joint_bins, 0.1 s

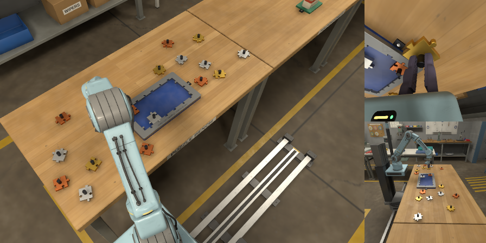R joints 20 35 3 100 -17 53 2, 553 -159 83, 0 0 -100, 53 85 0, 13. Torso joints 503. Base. Camera -115 69 1060, 39 -38 -84, -69 -72 1

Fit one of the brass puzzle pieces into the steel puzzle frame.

127 128 123 127 131 129 144 1 128 128 128 128
